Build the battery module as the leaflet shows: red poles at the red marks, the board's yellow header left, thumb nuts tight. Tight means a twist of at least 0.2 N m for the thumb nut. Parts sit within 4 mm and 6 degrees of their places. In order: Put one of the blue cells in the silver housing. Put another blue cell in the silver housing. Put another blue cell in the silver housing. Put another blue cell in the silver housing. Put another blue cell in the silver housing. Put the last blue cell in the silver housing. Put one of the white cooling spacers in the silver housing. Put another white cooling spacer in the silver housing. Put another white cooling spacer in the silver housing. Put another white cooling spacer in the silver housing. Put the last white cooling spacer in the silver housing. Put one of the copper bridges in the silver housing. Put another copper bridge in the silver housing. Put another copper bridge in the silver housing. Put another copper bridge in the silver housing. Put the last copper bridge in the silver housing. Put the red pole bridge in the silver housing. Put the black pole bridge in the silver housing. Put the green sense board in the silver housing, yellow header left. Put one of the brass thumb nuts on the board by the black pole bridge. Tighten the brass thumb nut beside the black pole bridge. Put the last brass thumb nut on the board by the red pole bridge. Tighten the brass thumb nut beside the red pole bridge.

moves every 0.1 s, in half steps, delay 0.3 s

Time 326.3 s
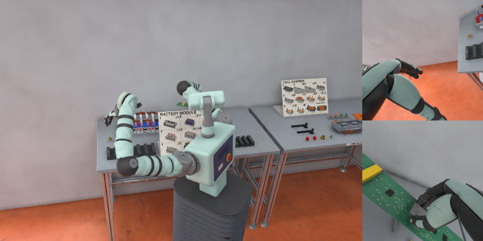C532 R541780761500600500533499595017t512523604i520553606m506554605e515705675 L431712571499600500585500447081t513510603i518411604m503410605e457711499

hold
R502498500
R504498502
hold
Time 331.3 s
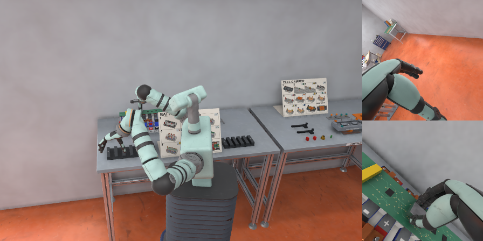C532 R438787743498600499483501599017t513523605i520552606m505553605e457707659 L437712524500600500600500497081t513510603i518411604m503410605e496711474

R503504500
hold
hold
R502498501e492516494
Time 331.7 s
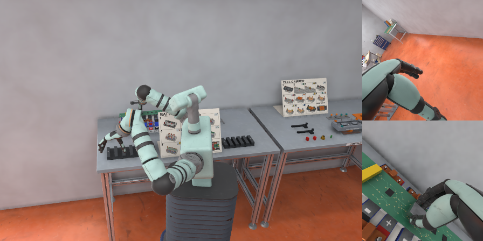C532 R438789743498600499483501599017t513523605i520552606m505553605e457708660 L437712524500600500600500497081t513510603i518411604m503410605e496711474

R502500501500500503500e492516494
R502504501e495510494
R503506500500500503500e495510497
R504506501e494512498
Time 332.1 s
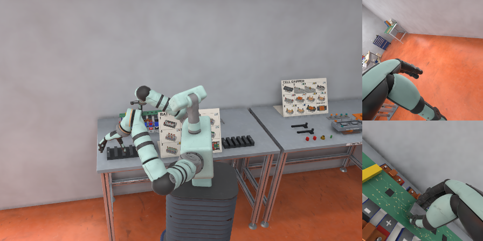C532 R438790743497600499483500599017t513523605i520552606m505553605e456709659 L437712524500600500600500497081t513510603i518411604m503410605e496711474

R504508501499500504500e494512501
R504506501e496510499
R504506501e494514498
R503502500499500502500e496510499
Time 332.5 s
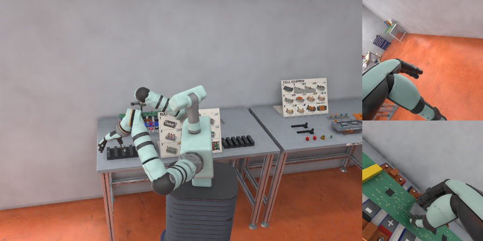C532 R438792744495600499483500599017t513523605i520552606m505553605e455711659 L437712524500600500600500497081t513510603i518411604m503410605e496711474

hold
hold
hold
Rt501511497i499492497m500497499
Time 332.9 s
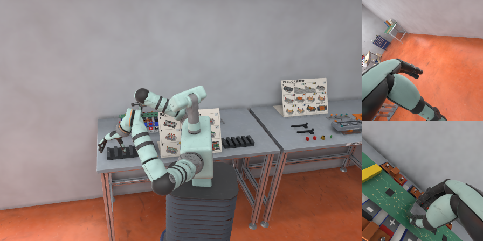C532 R438793743494600499483500599017t513523605i520552606m505553605e454713659 L437712524500600500600500497081t513510603i518411604m503410605e496711474

Rt500504499i500497499m500499500
R502496501t500499500i500501500m500501500e495512494
Rt500499500i500502500m500502500e493516493
Rt500498500i500502500m500502500
Rt500498500i500502500m500503500
Rt500495500i500507500m500505500
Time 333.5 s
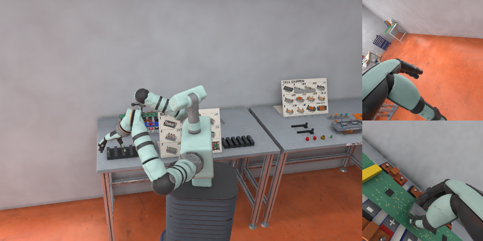C532 R438793744494600499483500599020t513521605i520553606m506554605e454714658 L437712524500600500600500497081t513510603i518411604m503410605e496711474

Rt500494500i499508500m500507500
Rt500496500
hold
hold
